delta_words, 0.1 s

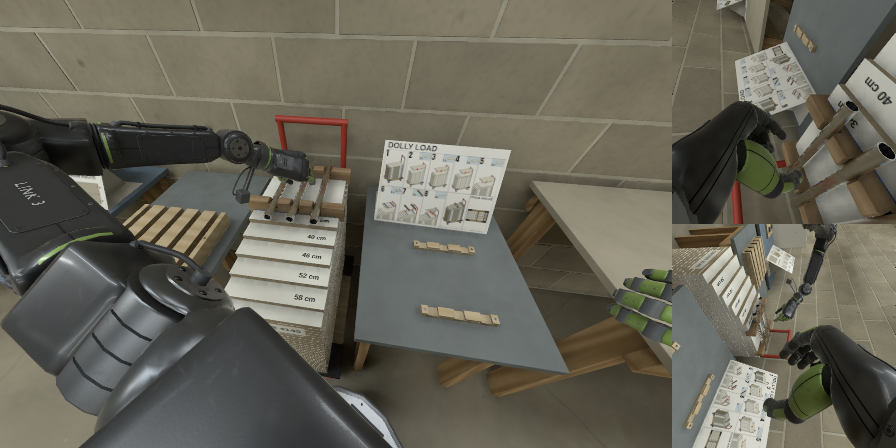R 356 248 98, 5 63 78, -96 -17 21, 57, tips 15 11 124, 21 83 125, 3 82 126, -12 82 122, -28 84 110. L -103 385 546, 5 78 62, -100 0 8, 29, tips 16 -16 124, 15 -77 125, 6 -44 74, -10 -40 66, -22 -39 59. Base. Head 39 46. Camera 633, 0 72 70, 100 0 0

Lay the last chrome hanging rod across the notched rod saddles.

R near 1 open 1t500500500m500500500r500500500l500499500 L left 19 up 20 near 34 ccw 1 open 1t500500500i500499500m500500500r500500500l500500500
